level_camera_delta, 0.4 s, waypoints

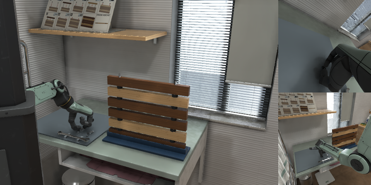R -268 586 1188, 0 100 0, 85 0 53, 1, tips 22 41 129, 24 70 131, 8 53 78, -14 50 70. Base. Camera 1342, 0 31 95, 100 -1 0

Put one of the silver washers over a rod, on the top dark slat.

R505457492500498500499t500503498i500496498m500500500r500500500 B500500500
